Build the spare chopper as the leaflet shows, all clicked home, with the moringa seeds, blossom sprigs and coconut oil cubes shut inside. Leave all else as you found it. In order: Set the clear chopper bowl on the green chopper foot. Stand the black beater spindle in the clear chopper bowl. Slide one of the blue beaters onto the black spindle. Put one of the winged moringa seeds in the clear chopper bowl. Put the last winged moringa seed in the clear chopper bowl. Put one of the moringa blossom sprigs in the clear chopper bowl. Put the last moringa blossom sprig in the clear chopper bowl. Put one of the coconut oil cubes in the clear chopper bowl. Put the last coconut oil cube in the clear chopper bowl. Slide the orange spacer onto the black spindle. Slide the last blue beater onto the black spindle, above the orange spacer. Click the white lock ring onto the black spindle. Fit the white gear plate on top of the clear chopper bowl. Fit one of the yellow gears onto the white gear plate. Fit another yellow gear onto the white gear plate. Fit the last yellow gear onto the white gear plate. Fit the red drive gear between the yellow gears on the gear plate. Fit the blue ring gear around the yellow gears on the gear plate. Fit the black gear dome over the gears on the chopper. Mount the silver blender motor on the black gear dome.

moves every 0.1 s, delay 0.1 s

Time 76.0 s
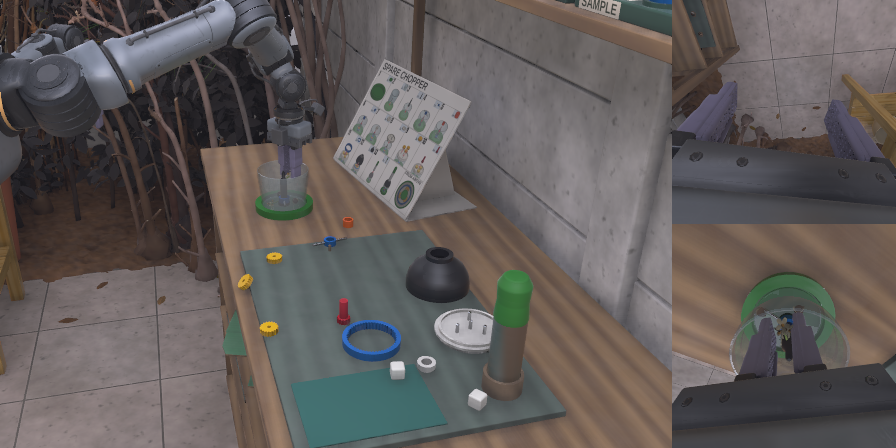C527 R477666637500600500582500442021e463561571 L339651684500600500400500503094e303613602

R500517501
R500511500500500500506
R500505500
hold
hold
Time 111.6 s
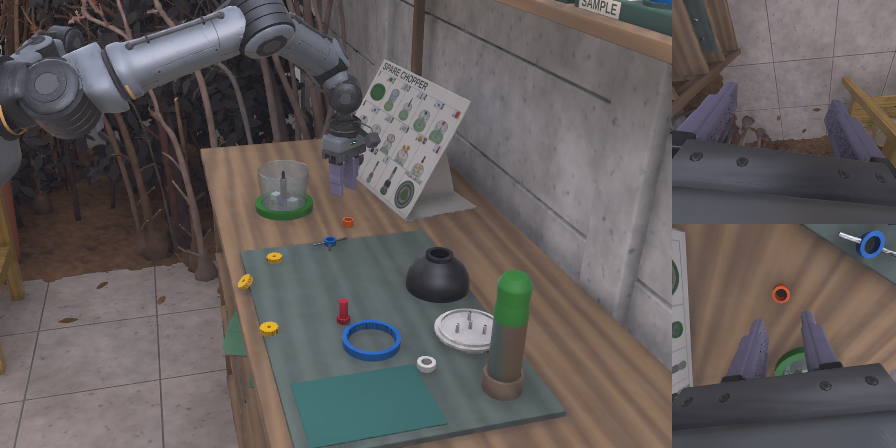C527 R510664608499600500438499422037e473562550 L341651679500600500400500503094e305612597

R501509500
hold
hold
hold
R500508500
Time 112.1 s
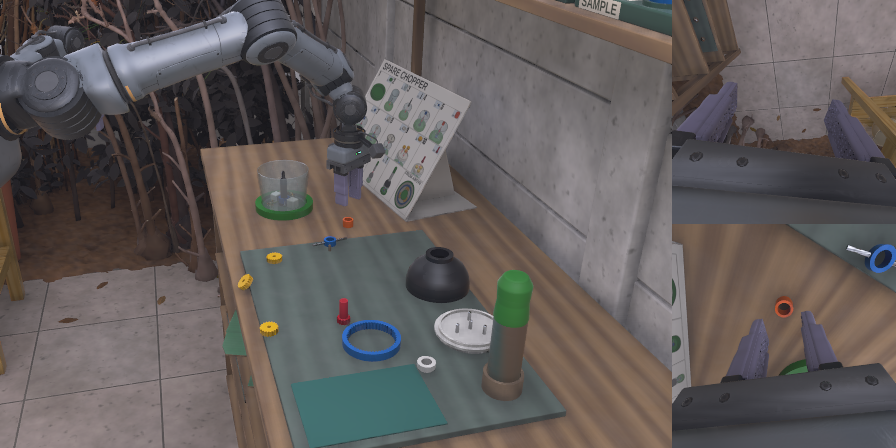C527 R510667608500600500438500422037e473563551 L341651679500600500400500503094e305612597

R500516500
R500524499
R500527500
R500522500
R500514500500500500479
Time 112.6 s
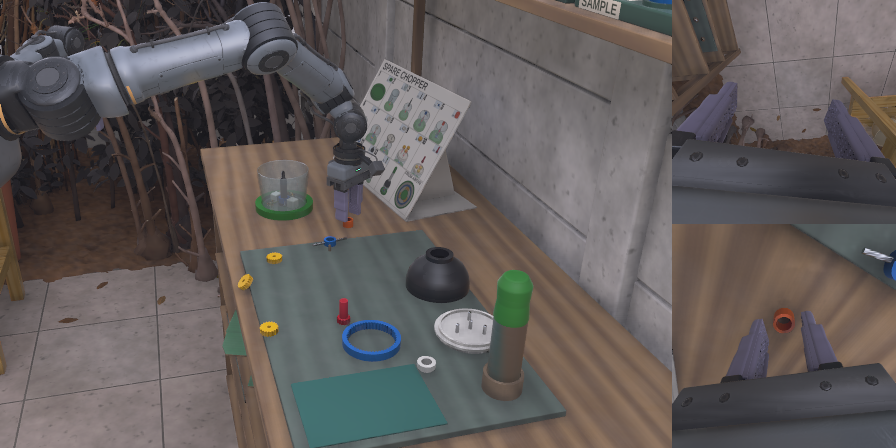C527 R510679607500600499438499422037e473569554 L341651679500600500400500503094e305612597

R501507500
R500503500
hold
hold
hold
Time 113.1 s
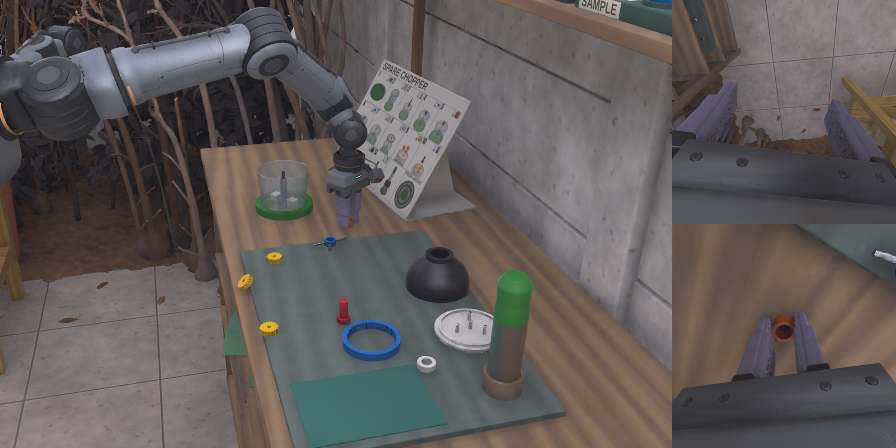C527 R510681607500600499438499422023e473570555 L341651679500600500400500503094e305612597

hold
R500500500500500500493
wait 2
R500490500
R498478501
R490469506
R480464512
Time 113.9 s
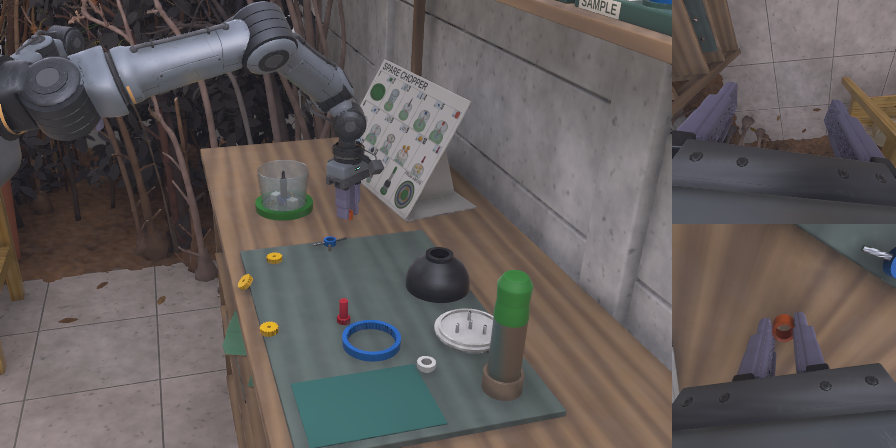C527 R508673609500600500438500422023e473565552 L341651679500600500400500503094e305612597

R473462517
R469462520
R467466521
R467471521
R463482523
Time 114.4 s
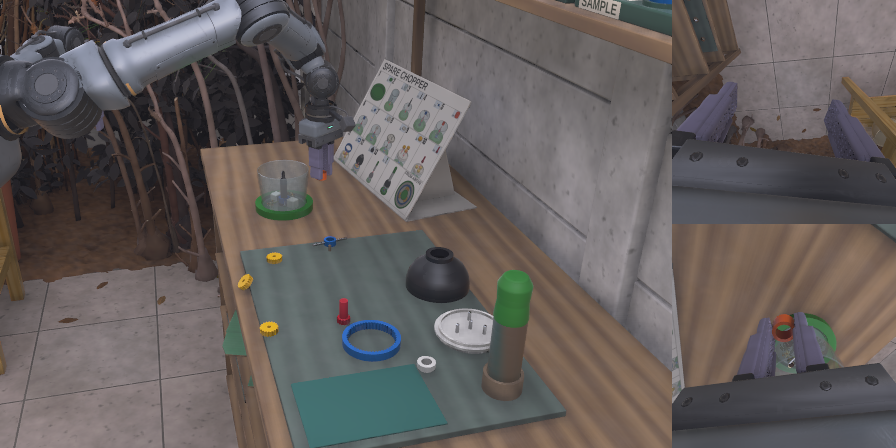C527 R492653619500600500438500422023e469554553 L341651679500600500400500503094e305612597

R459493526
R462501524
R469504520
R480508513
R490511506
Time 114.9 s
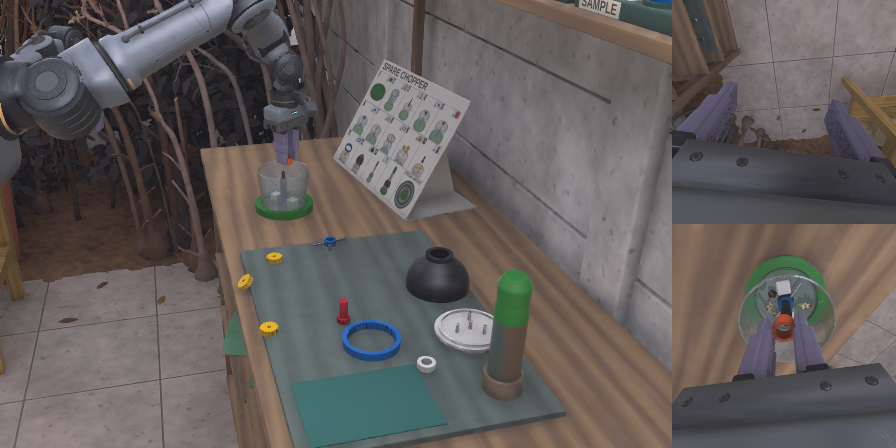C527 R474653630500600499438499422023e463551561 L341651679500600500400500503094e305612597

R497508502
hold
R500500500
hold
R500501500
R500507500
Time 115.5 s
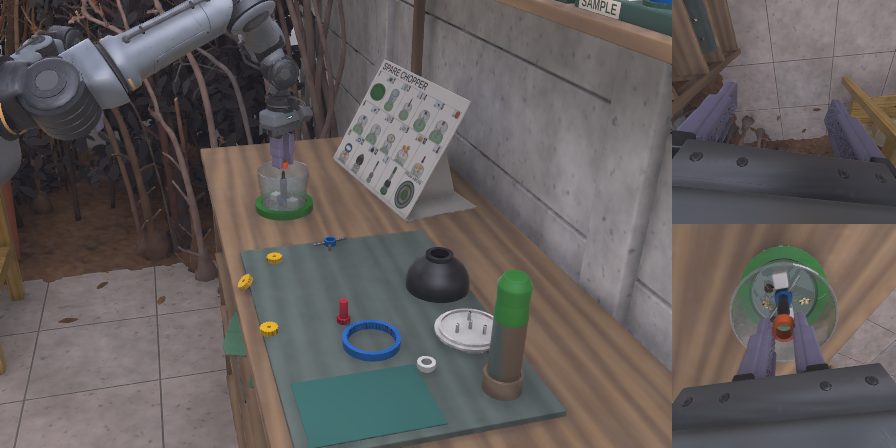C527 R473655631500600500438499422023e463553563 L341651679500600500400500503094e305612597

R500513500
R500517500
R500519500
R501521499
R501521500
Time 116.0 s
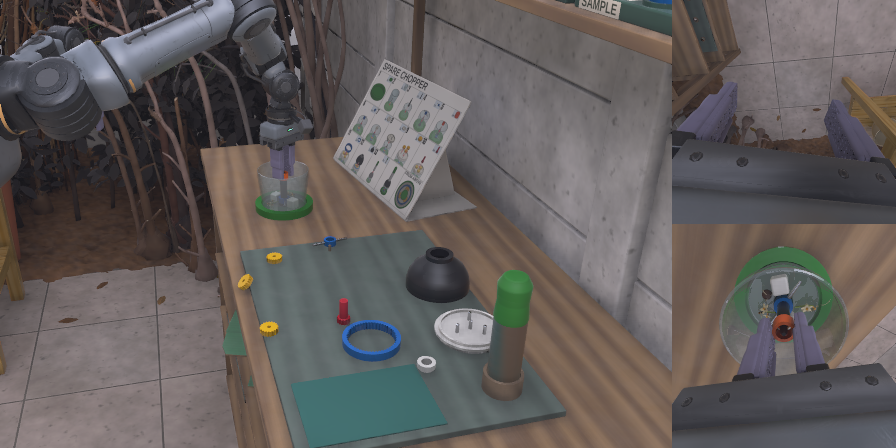C527 R473665631500600499438499422023e463557566 L341651679500600500400500503094e305612597

R500519500
R499517501
R500513500
R500510500500500500510
R500505500500500500509
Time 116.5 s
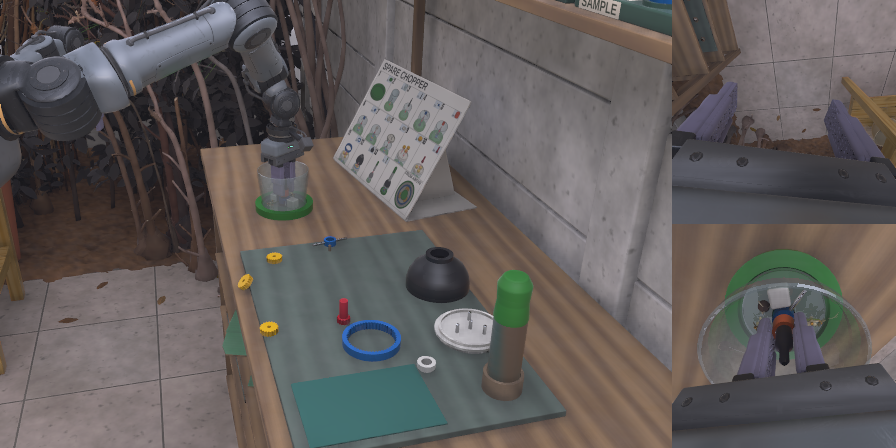C527 R473673631500600499438499422023e463562568 L341651679500600500400500503094e305612597

hold
hold
hold
hold
hold
hold
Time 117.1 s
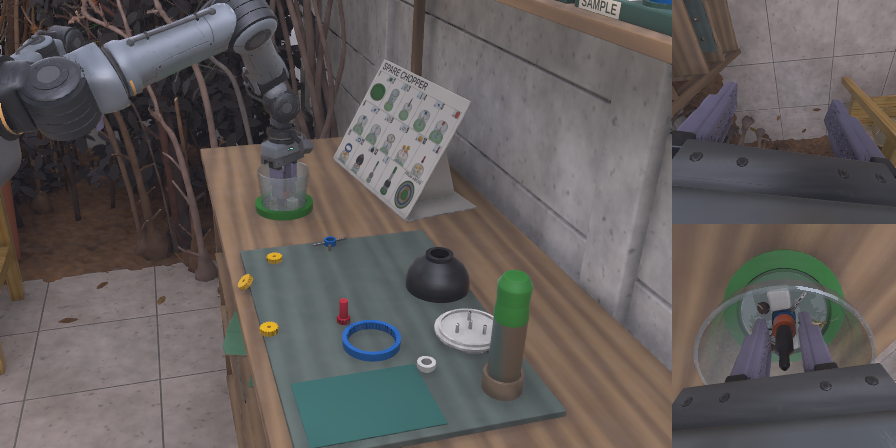C527 R473674631500600499438499422032e463562568 L341651679500600500400500503094e305612597

R500489500
R500477500
R501465500
R501459499500500500507
R502465496500497500500
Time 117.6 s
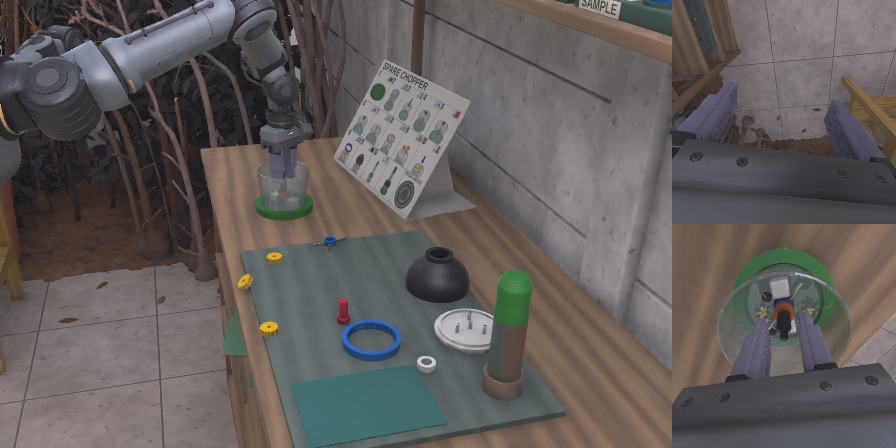C527 R473660631500600500438500422032e463555564 L341651679500600500400500503094e305612597

R504477492499494500500
R509488485499489500500
R513495479500484500500
R514499475500482500500
R514500475500481500500e511500477
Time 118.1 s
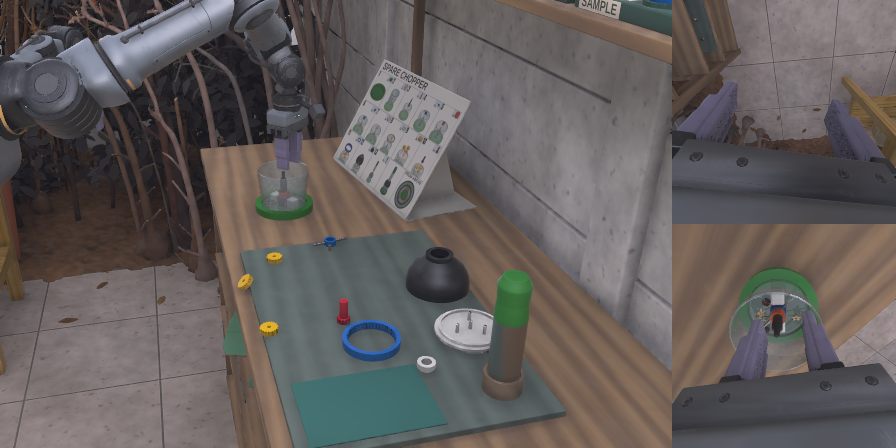C527 R478653623500600500454499411039e465550557 L341651679500600500400500503094e305612597

R514500475500481500500
R514501475500481500500
R515502475500481500500
R515502475500481500500
R515503474500481500500
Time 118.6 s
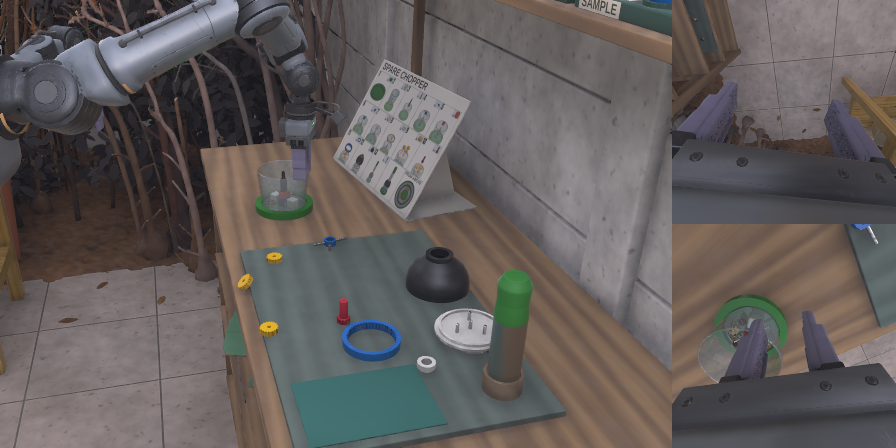C527 R486653609500600500489500401039e471550544 L341651679500600500400500503094e305612597

R515505474500481500500
R514506475499481500500
R514506476500481499500
R515506475500481499500
R515506474500482500500
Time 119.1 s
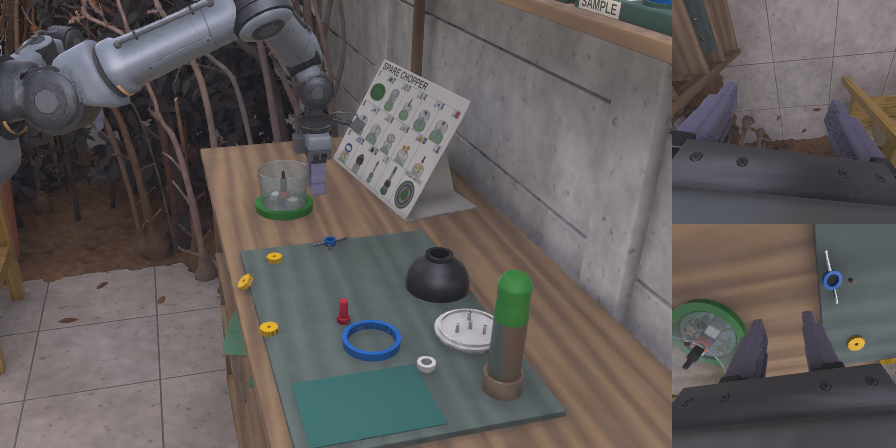C527 R495657594501600500529500404039e473549532 L341651679500600500400500503094e305612597

R515506475500482500500
R514506476500482500500
R512509480500485500500
R509511485500488500500
R505514491500493500500
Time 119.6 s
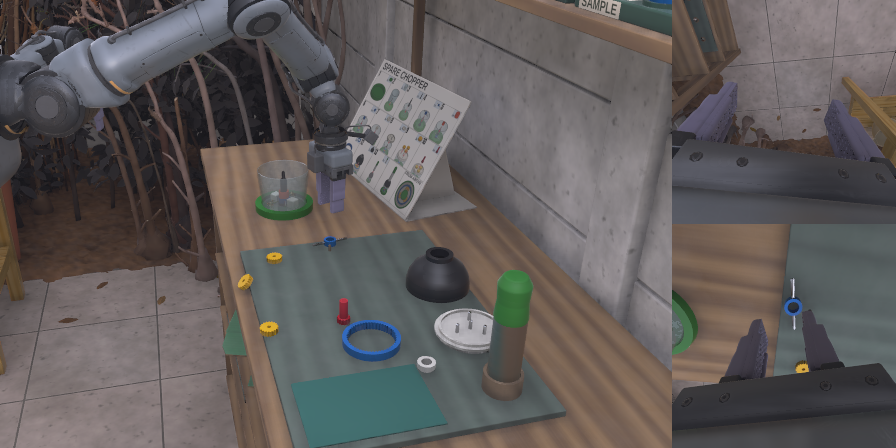C527 R501660583500600500555500416039e472547527 L341651679500600500400500503094e305612597

R503514496500497500500
R501510498
hold
hold
hold
R500508500500499500500
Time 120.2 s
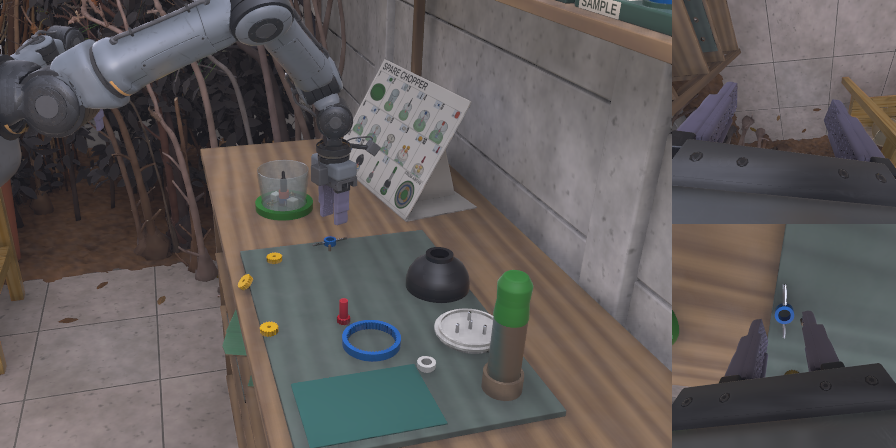C527 R503665581500600500559500419039e474549527 L341651679500600500400500503094e305612597

R500517500
R499524501500499500500
R500526501
R500522500500499500500
R500515500500499500479
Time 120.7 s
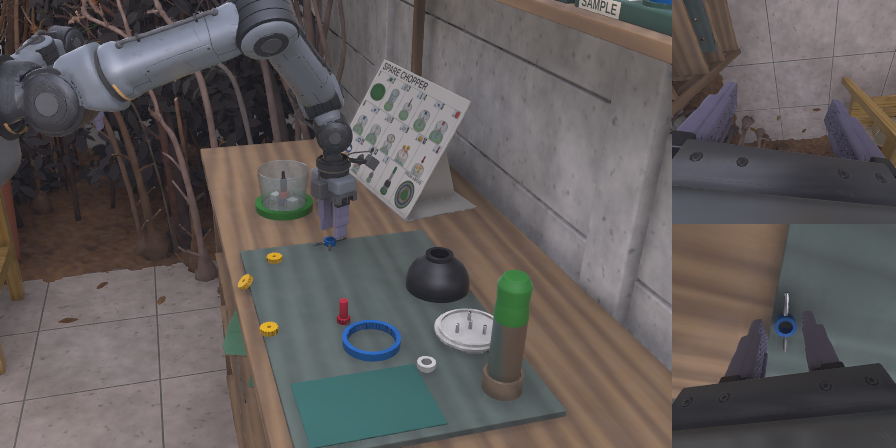C527 R502675581500600500560500420039e476556529 L341651679500600500400500503094e305612597

R500507501
R500503500
hold
hold
hold
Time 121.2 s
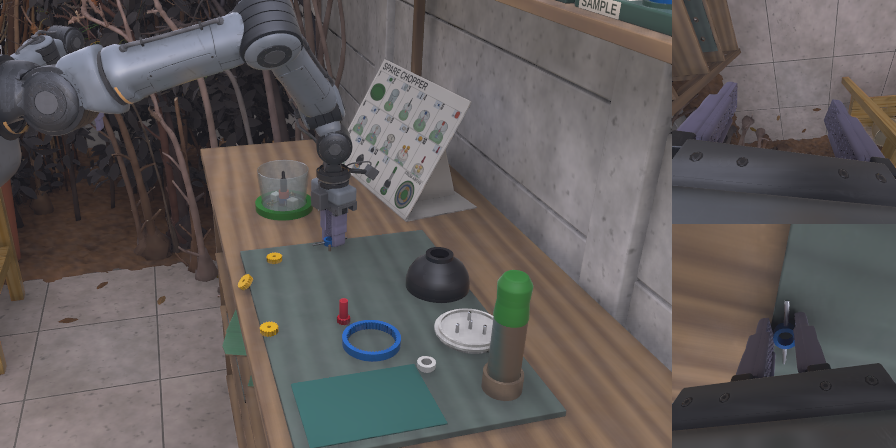C527 R502679581500600500561500421025e477560530 L341651679500600500400500503094e305612597

R500490500
R499479502500501500500
R495472510500502500500
R489471518500503500500e493484506
R484471529500505500500e494489512
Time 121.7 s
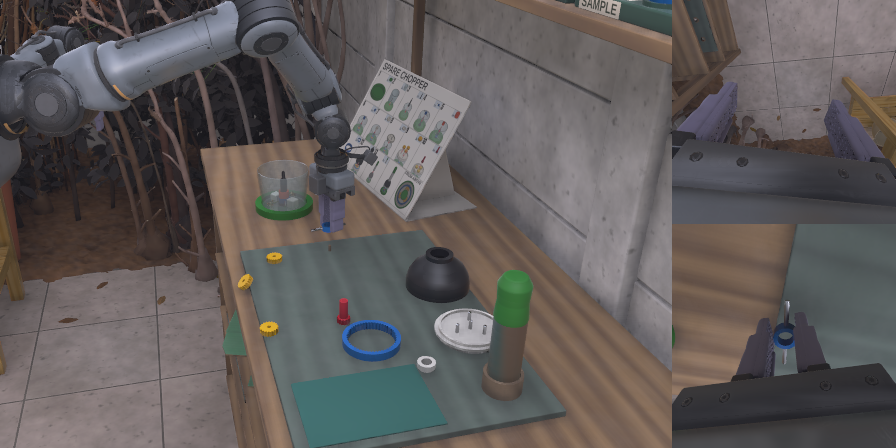C527 R501670584500600500559500419025e475554529 L341651679500600500400500503094e305612597

R481472536500507500500e495493517
R479472539500507500500e493492522
R478473540500507500500
R478480542500508501500
R478488544500509501500
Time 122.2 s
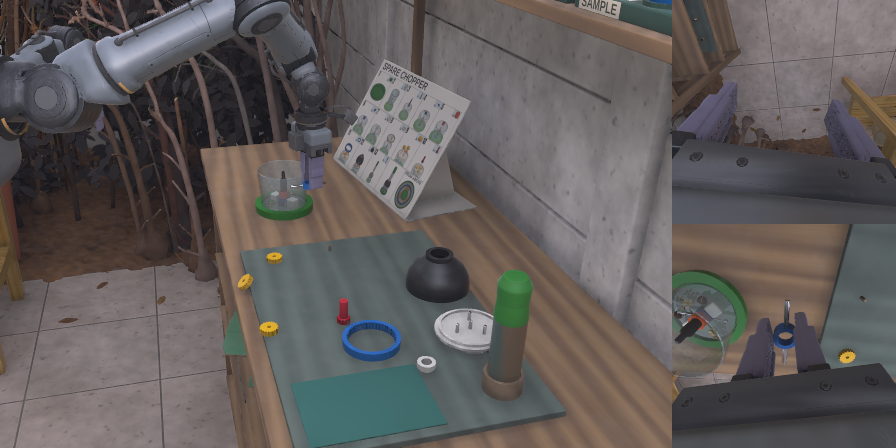C527 R488654607500600500547500412025e470548542 L341651679500600500400500503094e305612597

R476495545500509500500
R475499546500508500500
R478502540500507500500
R483504532501506500500
R490508520
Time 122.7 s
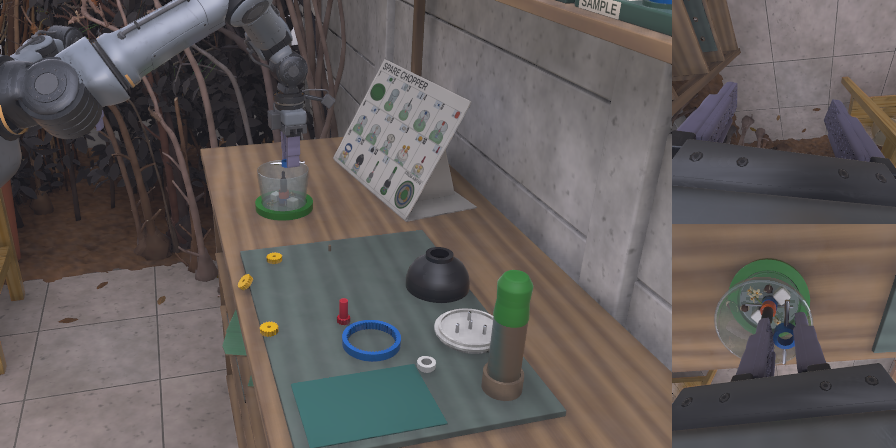C527 R477653627500600499534499406025e463548560 L341651679500600500400500503094e305612597

R495511510501502500500
R498508503
R500502501500500500500
hold
hold
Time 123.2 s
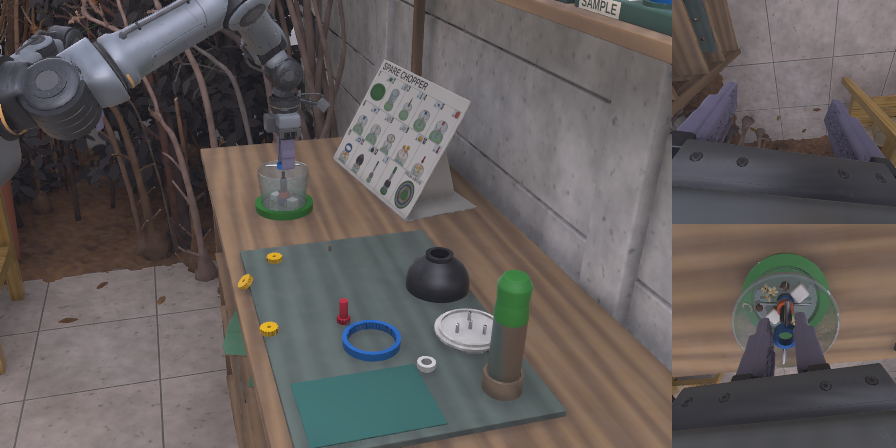C527 R475656632500600500532500405025e461551565 L341651679500600500400500503094e305612597

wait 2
R500507499
R500514499
R500519499
R500520501
R500520500
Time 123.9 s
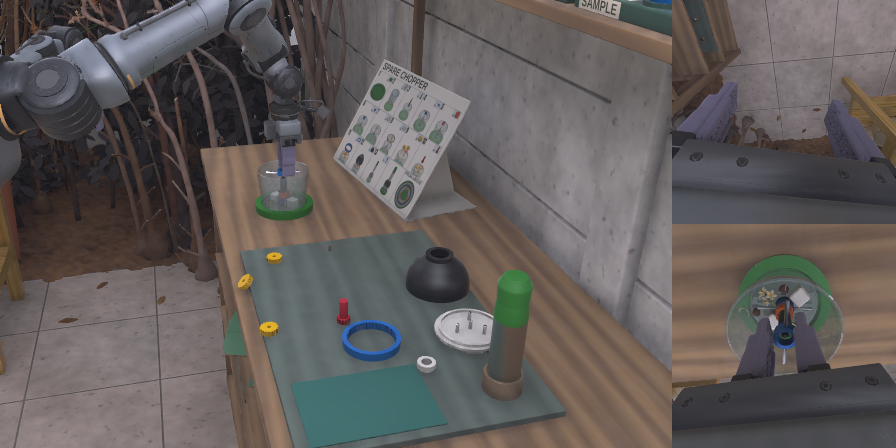C527 R475663631500600499532500405024e461555567 L341651679500600500400500503094e305612597

R500518500
R500514500
R500510500500500500510
R500505500
hold
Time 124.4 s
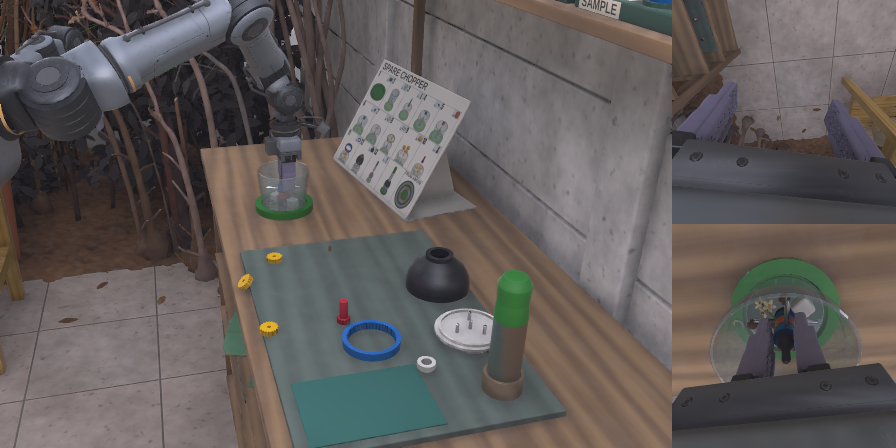C527 R475670631500600500532500405024e461558569 L341651679500600500400500503094e305612597

hold
hold
hold
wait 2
R500490500
R500478500
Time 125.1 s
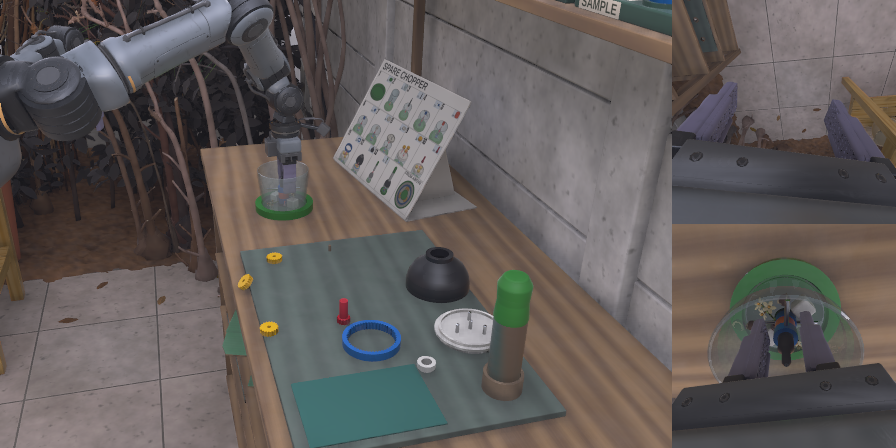C527 R475671631500600500532500405034e461558569 L341651679500600500400500503094e305612597

R500467500
R501463497500500500508
R504471490
R508483480
R514492467
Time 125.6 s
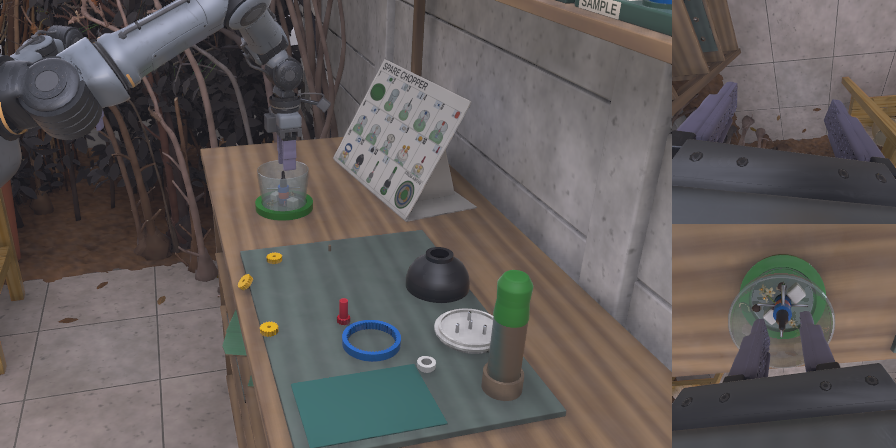C527 R476655629500600500532500405038e462550563 L341651679500600500400500503094e305612597

R518497456
R520501451
R520502450
R521502450
R520502450
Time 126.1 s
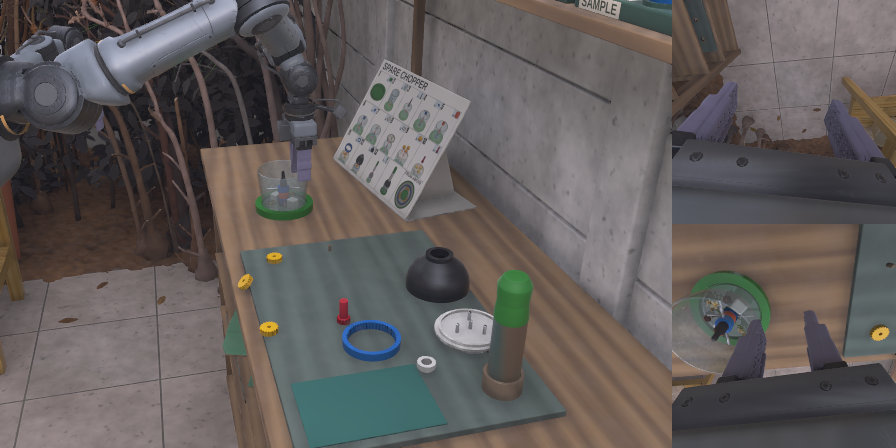C527 R487653603500600500532500405042e473551535 L341651679500600500400500503094e305612597

R520502450e501493461
R521502450
R521502449
R521503449
R521502449
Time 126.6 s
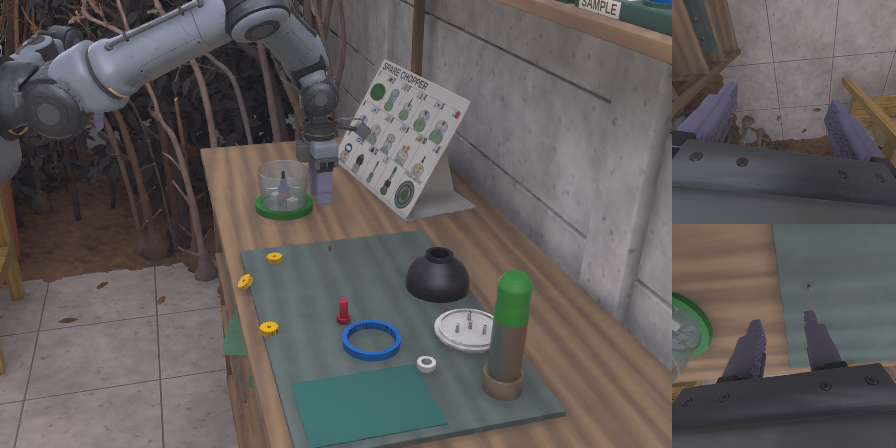C527 R497654579500600500532500405042e472546519 L341651679500600500400500503094e305612597

R521502449
R521502449
R521503449
R521502450
R521502450
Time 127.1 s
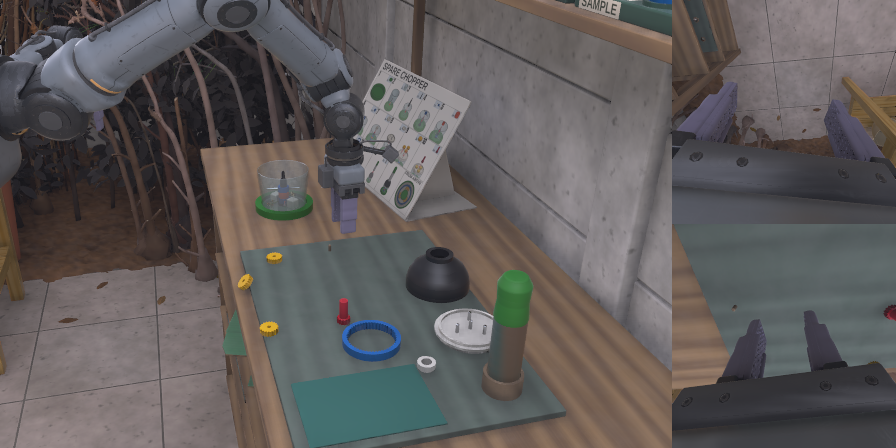C527 R510656548500600500532500405042e466539504 L341651679500600500400500503094e305612597

R521502450
R520502450
R521502450
R521502450
R520503450
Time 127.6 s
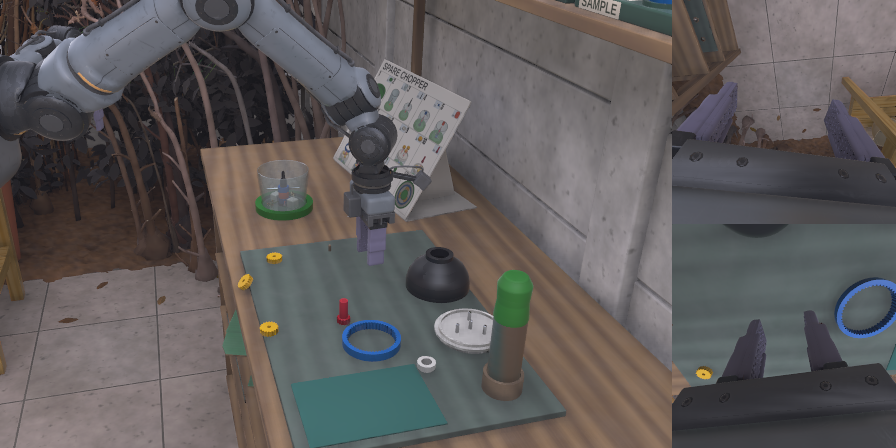C527 R521657520500600500532500405042e464539498 L341651679500600500400500503094e305612597

R521503450
R521502450
R521502450
R520502451
R519503454
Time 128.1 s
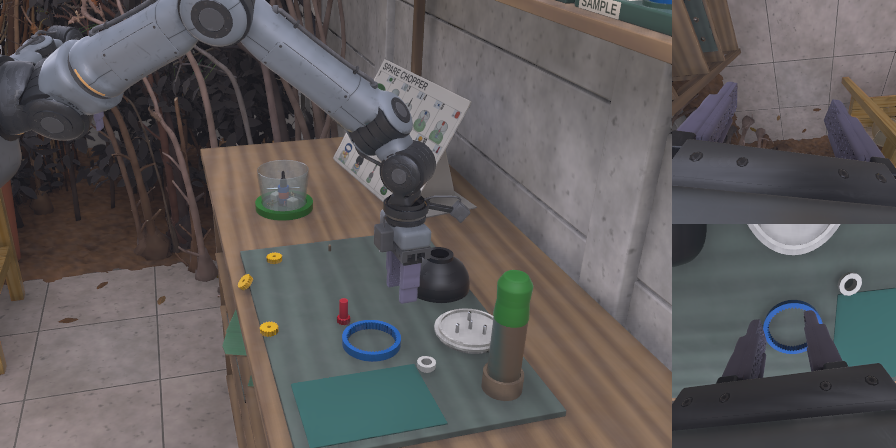C527 R532658495500600500532500405042e466543495 L341651679500600500400500503094e305612597

R516506462
R512509472
R507513484
R503514493
R500509498
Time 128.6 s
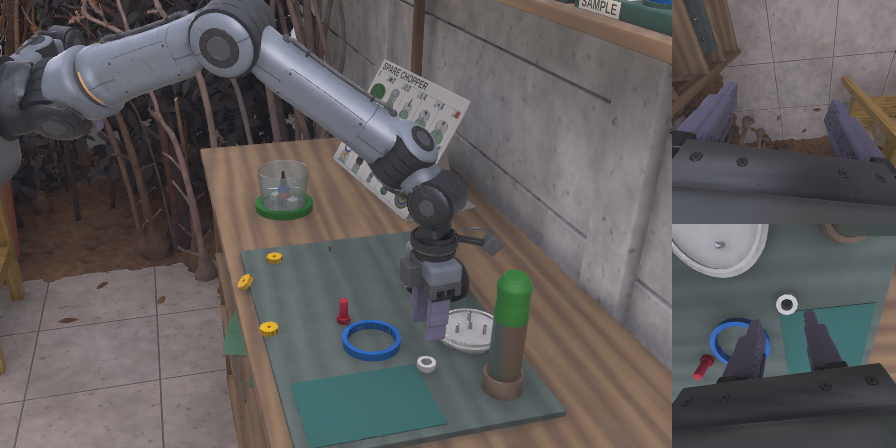C527 R540663476500600500532500405042e470555492 L341651679500600500400500503094e305612597

hold
hold
hold
R500508500
R500517500
